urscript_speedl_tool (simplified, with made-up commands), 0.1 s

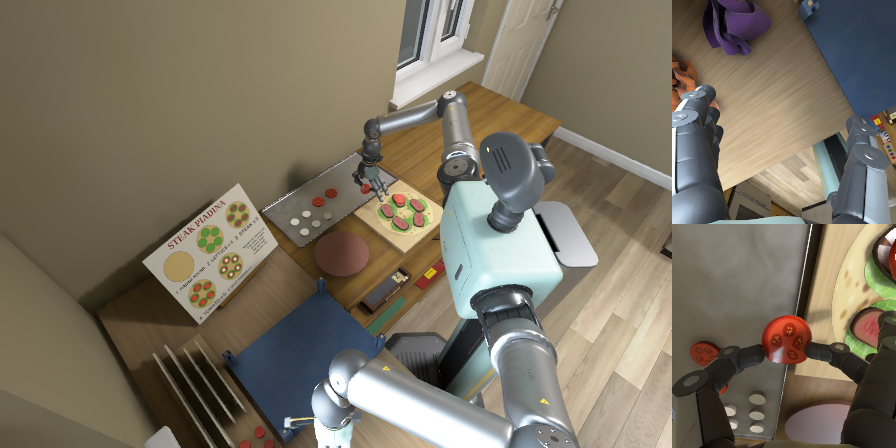R 139 1136 1157, -2 100 3, 81 4 -58, 37, tips 0 -27 129, 23 92 137, 0 27 131, -23 92 137. L 2 921 176, 0 100 0, -3 0 100, 126, tips 0 76 145, 23 -74 147, 0 -74 147, -23 -74 147. Base. Camera 1216, 1 77 64, 100 -1 0

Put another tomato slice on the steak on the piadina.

right: speedl(in_tool([-0.031, 0.221, -0.006, -0.07, -0.02, 0.01]), a=5)
right: rq_move(211)
right: set_thumb([0.000, 0.000, 0.000])
right: set_index([0.000, 0.000, 0.000])
right: set_middle([0.000, 0.000, 0.000])
right: set_ring([0.000, 0.000, 0.000])
left: speedl(in_tool([0.000, 0.000, 0.000, 0.00, 0.00, 0.00]), a=5)
left: rq_move(0)
left: set_thumb([0.000, 0.000, 0.000])
left: set_index([0.000, 0.000, 0.000])
left: set_middle([0.000, 0.000, 0.000])
left: set_ring([0.000, 0.000, 0.000])
set_base([0.000, 0.000, 0.00])
